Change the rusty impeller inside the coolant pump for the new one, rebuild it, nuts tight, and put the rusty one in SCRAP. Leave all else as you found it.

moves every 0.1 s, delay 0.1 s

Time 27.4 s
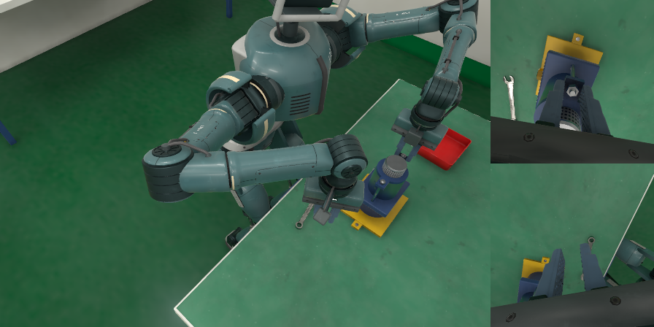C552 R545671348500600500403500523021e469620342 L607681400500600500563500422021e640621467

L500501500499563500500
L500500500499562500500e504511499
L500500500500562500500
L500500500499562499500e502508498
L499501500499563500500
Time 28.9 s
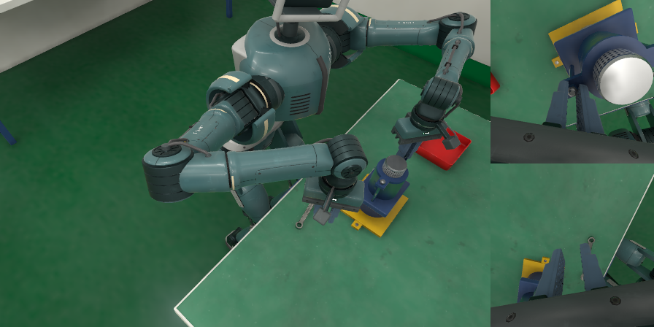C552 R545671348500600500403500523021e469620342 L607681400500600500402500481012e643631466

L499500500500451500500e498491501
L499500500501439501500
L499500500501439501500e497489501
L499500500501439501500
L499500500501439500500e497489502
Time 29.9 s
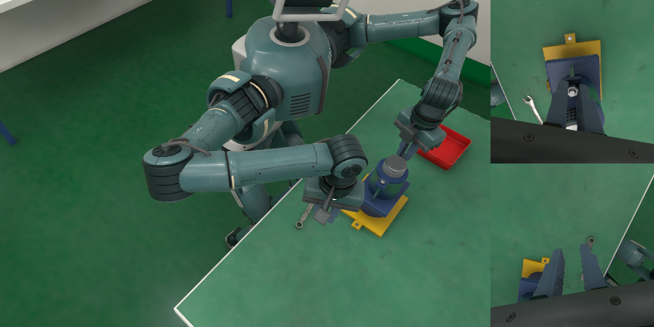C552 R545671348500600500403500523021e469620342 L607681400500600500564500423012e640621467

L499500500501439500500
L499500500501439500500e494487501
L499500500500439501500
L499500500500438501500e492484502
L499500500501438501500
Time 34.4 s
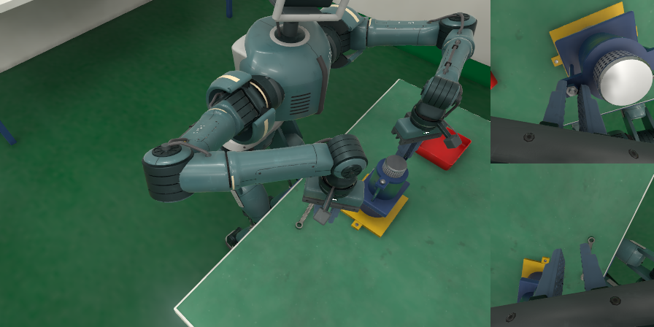C552 R545671348500600500403500523021e469620342 L607681400500600500402500479013e643631466

hold
hold
hold
L499500500500476500500
L499500500500453500500e498492501
L499500500501442501500
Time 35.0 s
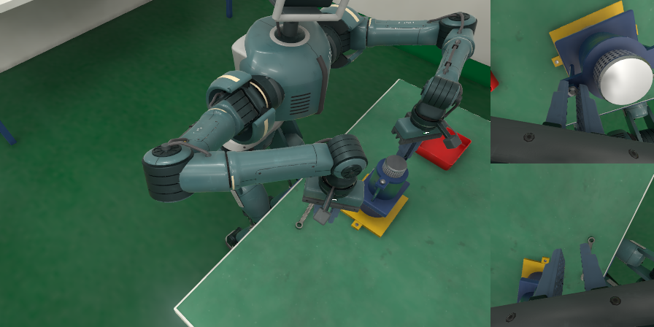C552 R545671348500600500403500523021e469620342 L607681400500600500409500460012e643630466

L499500500501441501500e497490501
L500500500501440501500
L500500500500441500500e497489502
L500500500501440500500
L500500500501441500500e496488501
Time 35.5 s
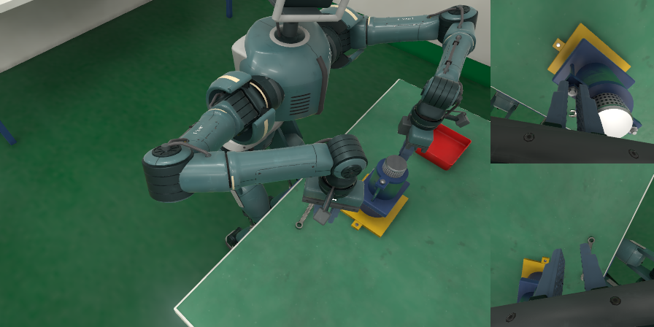C552 R545671348500600500403500523021e469620342 L607681400500600500489500401012e641625467

L500500500501440500500
L500500500501441500500e496488501
L500500501501441501500
L500500501501441500500e495487502
L499500501501440500500
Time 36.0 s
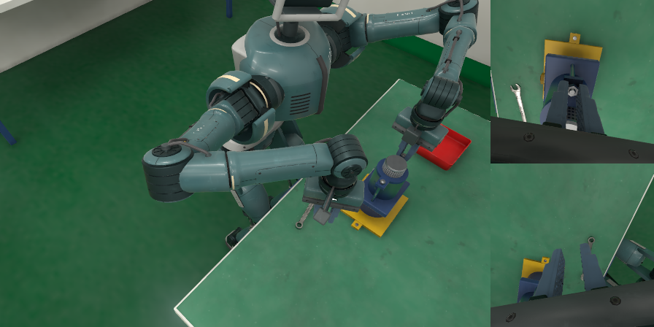C552 R545671348500600500403500523021e469620342 L607681399500600500581500442012e639619467

L499500501501440500500e493486501
L499500501501441501500
L499500501501441501500e492485501
L499500501501441501500
L499500501501440500500e491484500
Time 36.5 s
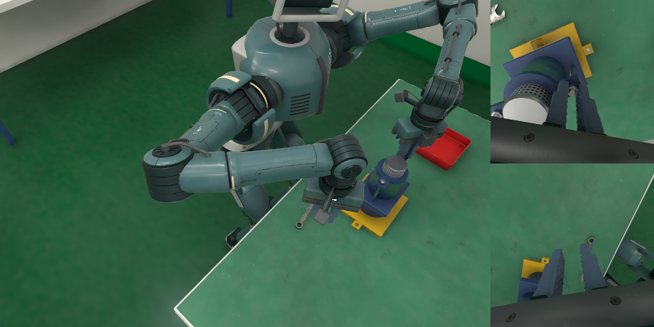C552 R545671348500600500403500523021e469620342 L607681399500600500590500543012e635612468

L499500501501441500500
L499500501501440501500e489483500
L499500501501441501500
L499500500500445500500
L499498500500465500500
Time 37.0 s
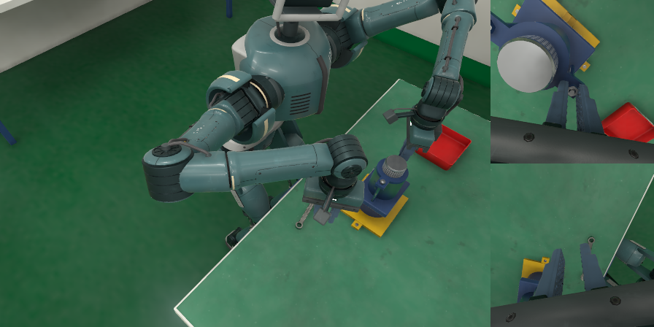C552 R545672348500600500403500523021e469620342 L607681400500600500507500600012e630604468

L499497500500486500500
L499497500
L499498500500500500500
hold
hold
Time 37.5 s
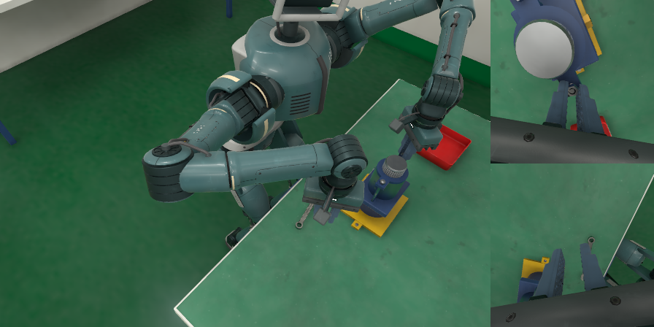C552 R545671348500600500403500523021e469620342 L607680400500600500486500599012e629603468

R509499512 L506491502500506500500e500498505
R520498525 L514484503500514500500e504500511
R530497538 L528485506500524500500e511507516
R535497543 L538494508500532500500e517515517
R536498545500500500500 L540502508500537500500e518519516
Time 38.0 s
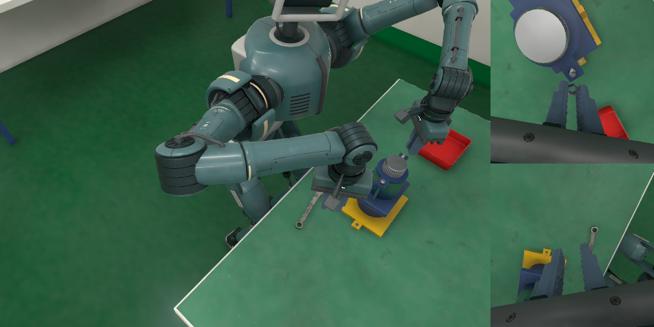C552 R554671359500600500403500523021e482611343 L615675401500600500510500599012e633606473

R536497546 L538508508500539500500e517520514
R536496546 L535516507500540500500e516521511
R536497544 L531522507500540499500e515522509
R531498537 L526528506499540499500e513523507
R523498528 L523531505499540499500e512523505
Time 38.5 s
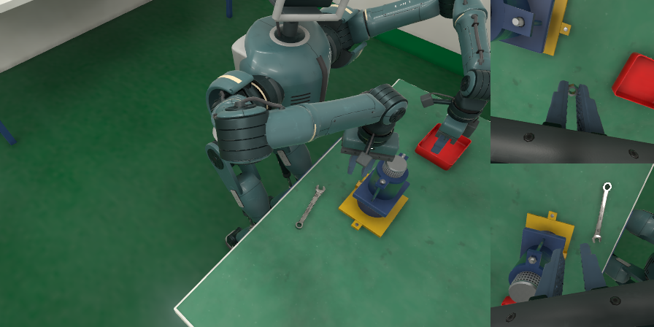C552 R572670382500600500403500523021e507600350 L633682405500600500572500570012e641617479

R512498516 L521534504500540500500e511524503
L520535504500538500500e509523502
L521539504500534500500
L523542505499527499500
R500500500 L522549505499516499500
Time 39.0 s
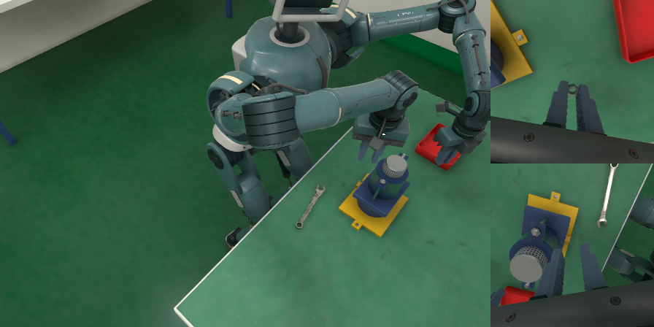C552 R576669388500600500403500523021e511599352 L644700407499600500599501511012e646630480

L518552504500506500500e505524496
L511546503
L504535501
R500500500 L500525500
L500517500
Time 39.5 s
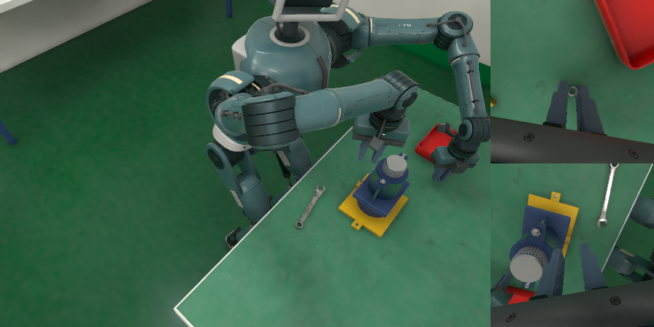C552 R576669388500600500403500523021e511599352 L651723409499600500600501502012e648640478

L500509500
L500503500
hold
hold
L500500500
hold
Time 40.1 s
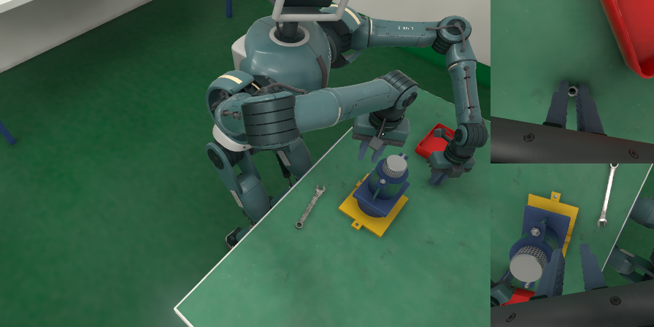C552 R576669388500600500403500523021e511599352 L651725409499600500600501502012e648641477

hold
hold
R511503492 L500500500500500500514
R521507484 L500498500
R527511479 L500489500500503500500
R526514480 L499475501500505500540
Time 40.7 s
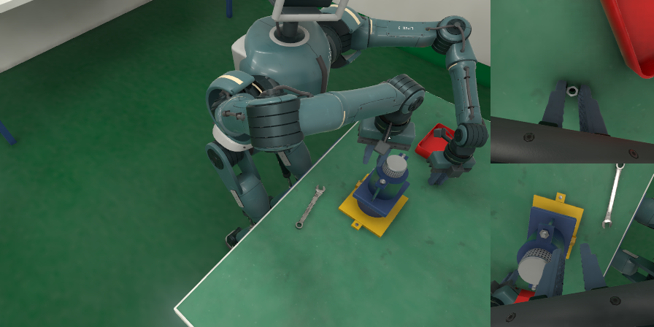C552 R582671384500600500403500523021e516602352 L651725409499600500600501502026e648641478

R518520487499499500500 L497461507500510500540
R507524495 L494453514500514500540e499477522
R501521499 L490452523500517500532e498476530
R500515501500500499479 L486455530500518500500e497479536
R500508501 L485460534500519500500e496484539
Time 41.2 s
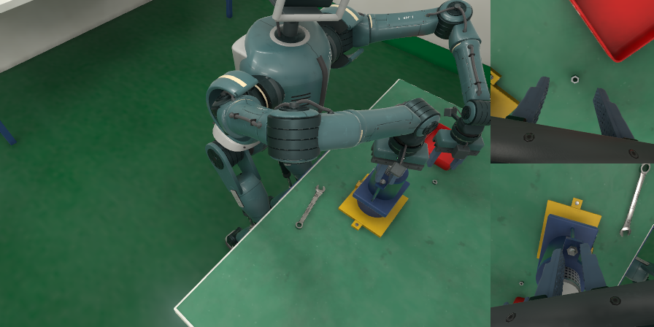C552 R588681379500600500402500522021e521606350 L647704416500600500598500479066e648630490

L485461536500519500500
L484461536501519500500
L484461536501519500500
L484461536501519500500
L484461535500517501500
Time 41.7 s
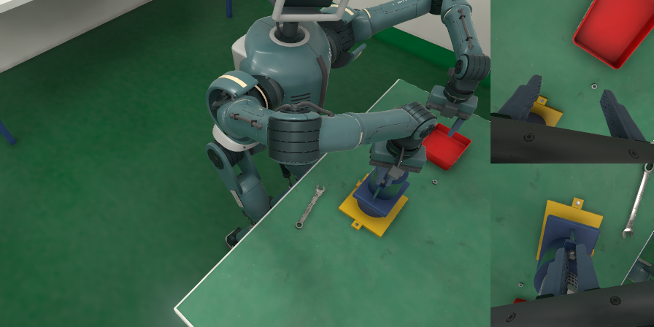C552 R588682379500600500402500522012e521606350 L639683434500600500585500448076e644626511

R500501500 L486467529500513501500
L489474523501510500500e492497520
L494486513e495496510
L498495505
L500500501500500501500
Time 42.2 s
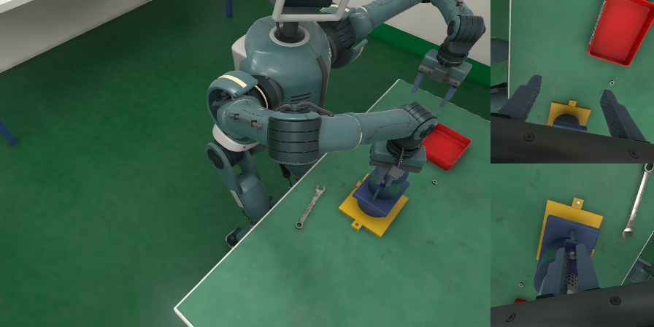C552 R588682379500600500402500522012e521606350 L634670446500600500574500433076e641625520

hold
hold
R500501500500477500500
R500501500500453500500
R500501500500441501500
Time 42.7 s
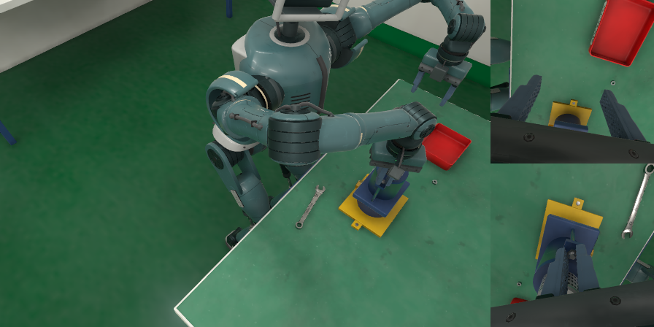C552 R588682379500600500400500501012e521609348 L634670446500600500574500433076e641625520

R500501500500440501500e501514491
R500501499500439500500
R500501499500440500500
R500501499500440500500
R500501499500440500500e501512494
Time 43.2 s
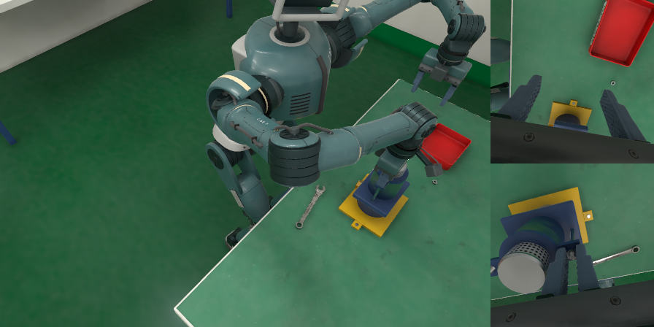C552 R588682379500600500449500414012e522616344 L634670446500600500574500433076e641625520

R500501499500439500500
R500501499500439500500
R500501499499440500500
R500501499499440500500e501510496
R500501499499440500500
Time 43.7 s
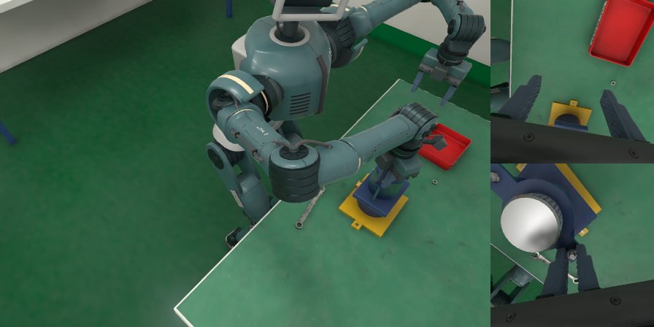C552 R588682380500600500551500414012e523622342 L634671446500600500574500433076e641625520

R500501499500440500500
R499501499500439501500
R499501499499440501500e502509498
R500501499499440500500
R500501499500440500500
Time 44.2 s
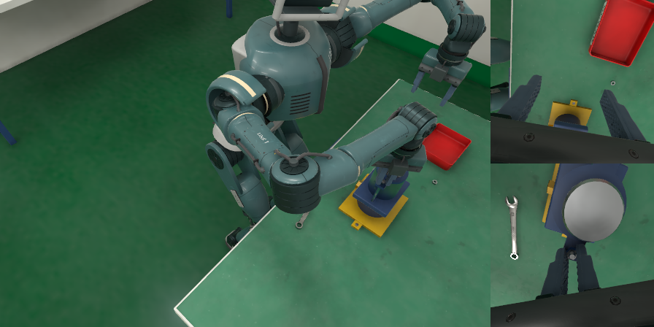C552 R588682380500600500600500504012e523628340 L634671446499600500574500433076e641625520

R500502499500440501500 L500500499
R499502499499440501500e501508498
R499502499499440500500
R499502499500440500500
R500502499500439501500e502507499
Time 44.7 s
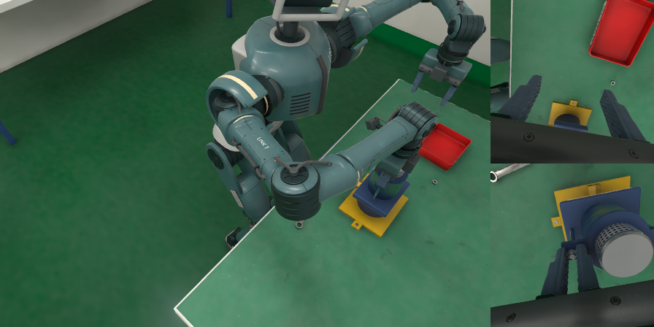C552 R588682380501600500545500589012e524633339 L634671446500600500574500433076e641625520

R500502499499444501500
R500502499499463501500
hold
hold
R499502499500500500500
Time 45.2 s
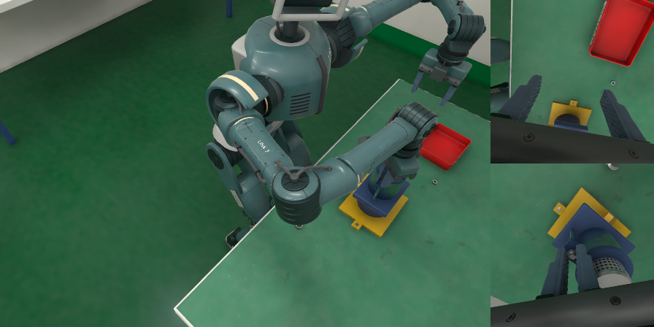C552 R588682380500600500482500598012e525634339 L634671446500600500574500433076e641625520

hold
hold
R500500500500500500500
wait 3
R500501499500511500510
R499502499500524500509
R500501499500541500500
R500500500500554500500
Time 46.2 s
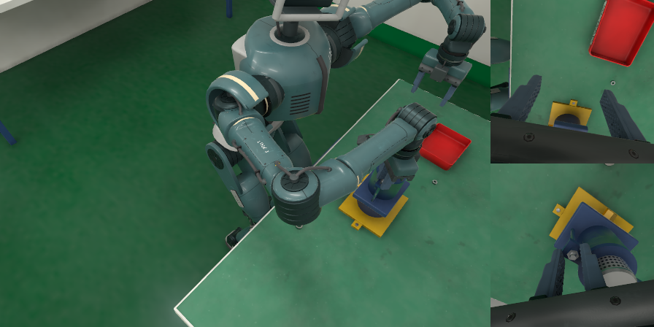C552 R588682379500600500504500600021e524634339 L634671446500600500574500433076e641625520

R500500500500561500500e499490502
R500500500500562500500
R500499500500562500500
R500500500500562499500e498490502
R500500500500562499500
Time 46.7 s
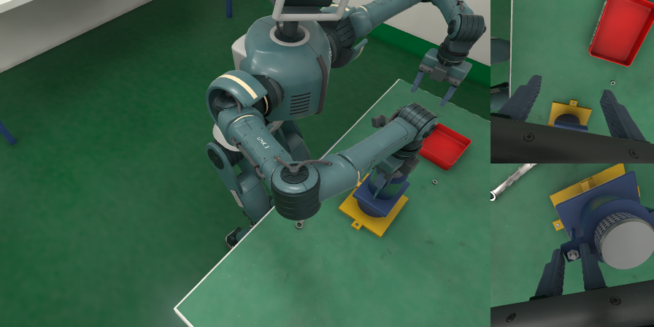C552 R588682379500600500590500543021e524629340 L634671446500600500574500433076e641625520

R500500500500563499500
R500500500501562500500e498489503
R500500500501562500500
R500500500500562500500
R500500500500562500500
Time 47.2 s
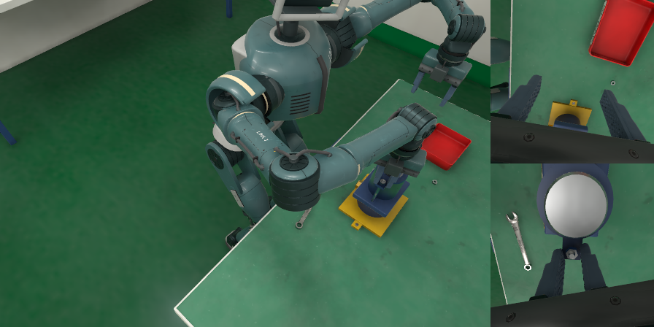C552 R588682379500600500579500439021e523624341 L634671446500600500574500433076e641625520

R501500500500562500500e499487505
R500500500500562499500
R500500501500562499500
R500500500500563500500
R500500500500563500500e499486507
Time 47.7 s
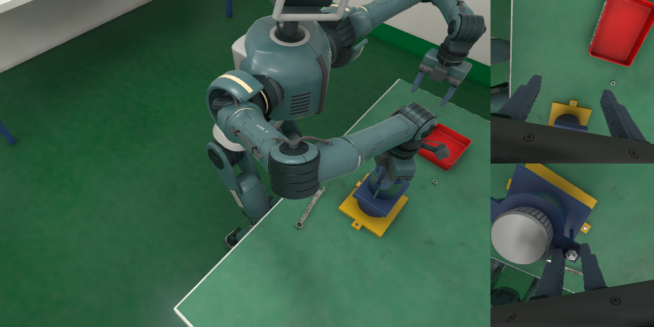C552 R588682379500600500480500402021e522618343 L634671446500600500574500433076e641625520

R500500500500562500500
R500500501500562500500
R500500500501562500500e499484509
R500500500500563499500
R500499500500560499500
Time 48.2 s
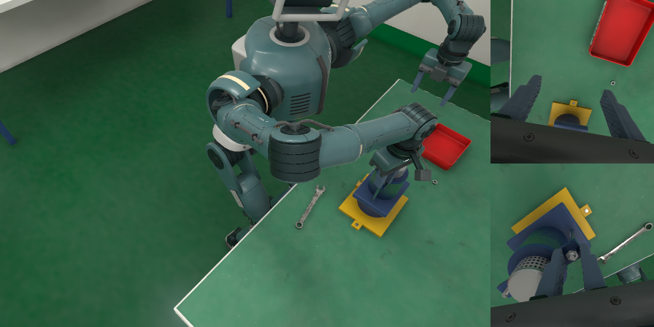C552 R588682379500600500403500474021e521609348 L634671446500600500574500433076e641625520

R500500501500546500500
R500500500500530500479
R500500500500515500500
hold
hold
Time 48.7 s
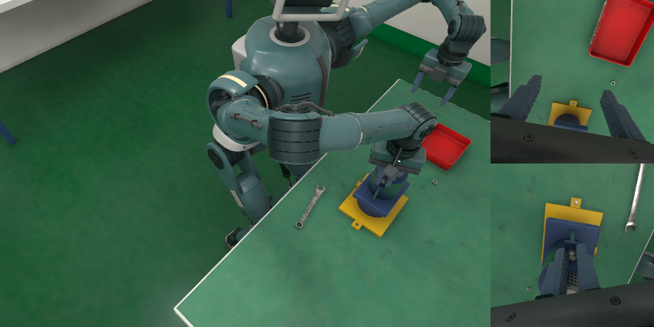C552 R588682379500600500406500534012e521606350 L634671446500600500574500433076e641625520

hold
hold
R500500500500476500500
R500500500500451500500
R500500499500439501500
R500500499500439501500
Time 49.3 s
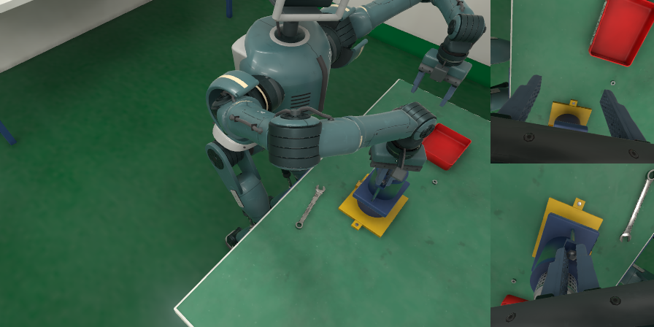C552 R588682379500600500400500491012e522611347 L634671446500600500574500433076e641625520

R500500499500439500500e501513493
R500500499500439500500
R500500499500439500500
R500500499499439500500
R500501499499439500500
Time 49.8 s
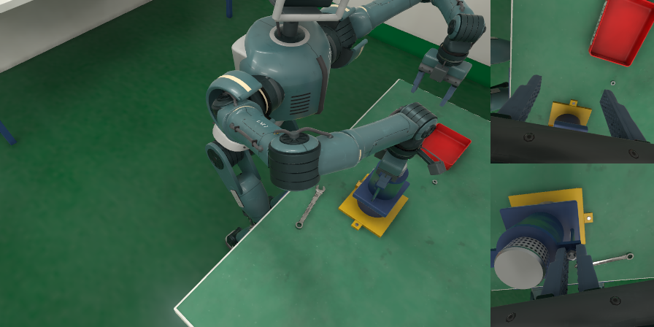C552 R588682379500600500462500408012e522618343 L634671446500600500574500433076e641625520

R500501499500439500500e500510495
R500501499500439500500
R500501499500439500500
R500501499499438500500
R500501499499439500500
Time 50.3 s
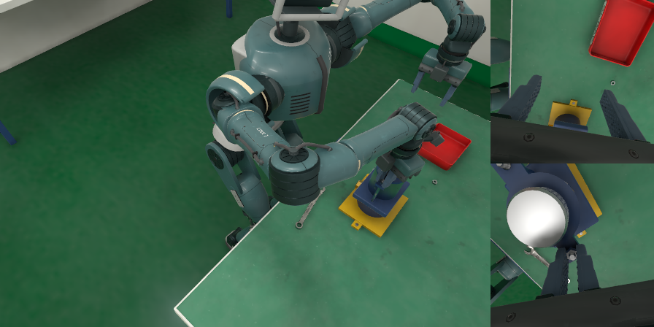C552 R588682380500600500564500423012e523624341 L634671446500600500574500433076e641625520

R500501499499439500500e502508498
R500501499499439501500
R499501499499439501500
R499501499500438500500
R499501499500438500500e501508498
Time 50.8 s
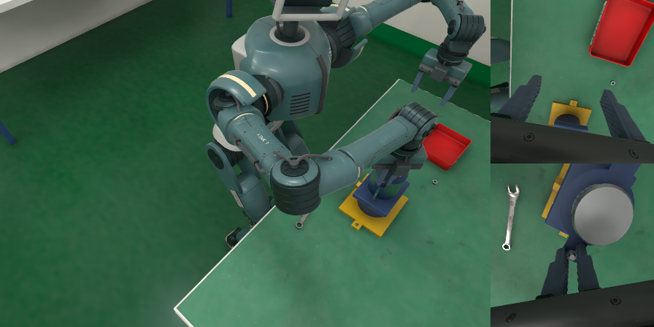C552 R588682380500600500598500521012e524629339 L634671446500600500574500433076e641625520

R500501499499438501500
R500501499499439501500
R499501499499439501500
R499501499500439500500
R499501499500443501500e500505499
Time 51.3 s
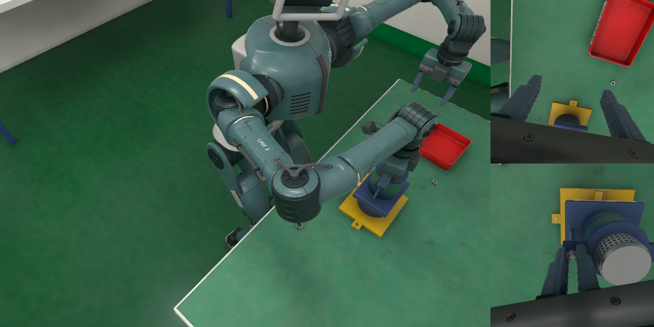C552 R588682380500600500526500597012e524634339 L634671446500600500574500433076e641625520

R499501499499463501500
R499501499499485501500
hold
R499501499500500500500
hold
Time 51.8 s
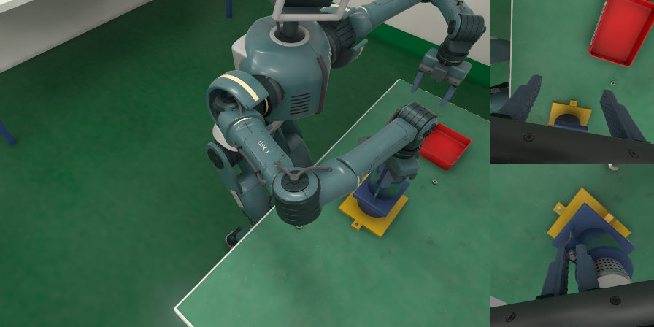C552 R588682380500600500482500598012e525634339 L634671446500600500574500433076e641625520

hold
R500500500500500500500
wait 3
R499501499500511500510
R499501499500524500509
R500500499500541500500
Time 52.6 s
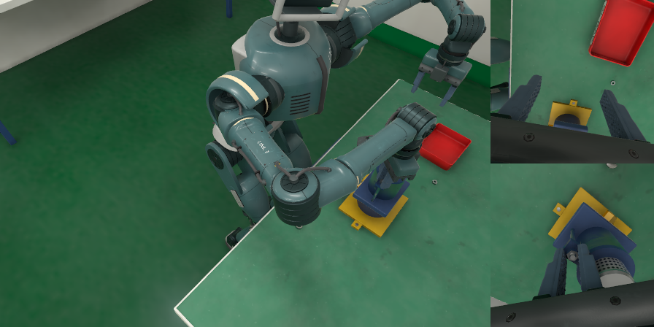C552 R588682379500600500497500600021e524634339 L634671446500600500574500433076e641625520

R500500500500554500500
R500500501500561500500e499490502
R500500501500562500500
R501499500500562500500
R500500500501562500500
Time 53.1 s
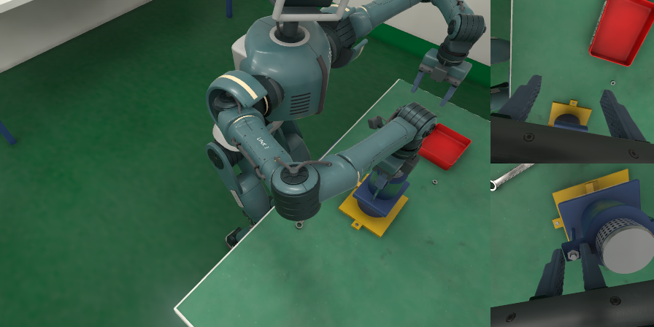C552 R588682379500600500584500554021e524630339 L634671446500600500574500433076e641625520

R500500500500563499500e497489502
R500501500500563499500
R500500500500562500500
R500500500501562500500e498489503
R500500500500562500500
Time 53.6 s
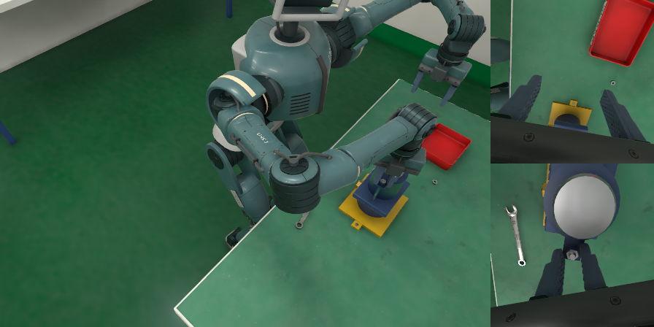C552 R588682379500600500585500448021e523625341 L634671446500600500574500433076e641625520

R500500501500562500500
R500500500500562499500
R500500500500562499500e498487505
R500499500500563500500
R500499500500563500500
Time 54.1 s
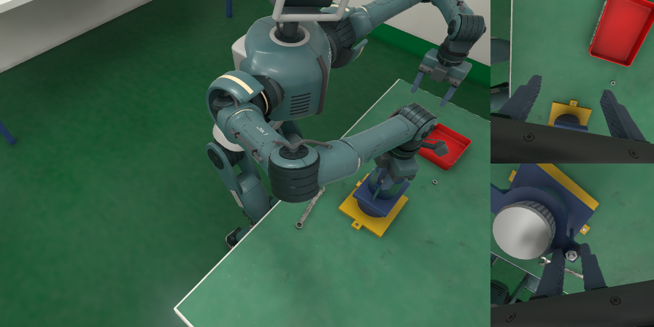C552 R588682379500600500492500400021e522619343 L634671446500600500574500433076e641625520

R500500500500563500500e498486506
R500500500500562500500
R500500500500562499500
R500500500500563499500
R500500500501562500500e499484509
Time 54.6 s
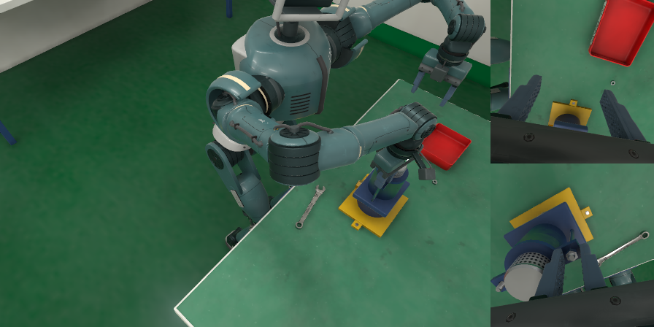C552 R588682379500600500407500464021e521612346 L634671446500600500574500433076e641625520

R501499500501559500500
R501500500500546500500
R500500501500531500479
R499500500500515500500
hold
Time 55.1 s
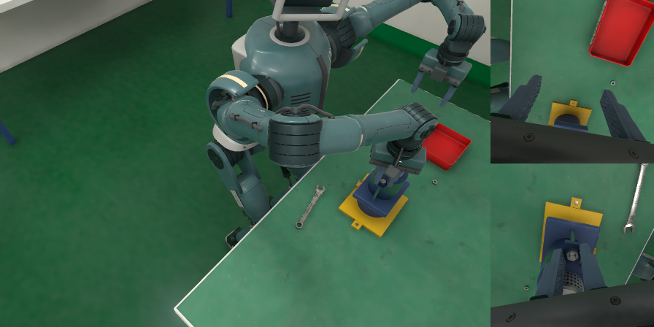C552 R588682379500600500406500533013e521607350 L634671446500600500574500433076e641625520

R500500500
R500500500500500500500
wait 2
R500500500500476500500
R500500500500451500500
R500500500500439500500
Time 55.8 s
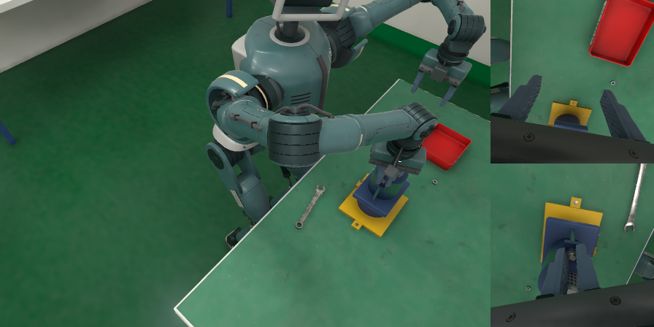C552 R588682379500600500401500512012e521610348 L634671446500600500574500433076e641625520

R500500500499439500500
R500500500499439500500e501512494
R500500499499439500500
R500500499500439501500
R500500499500438501500
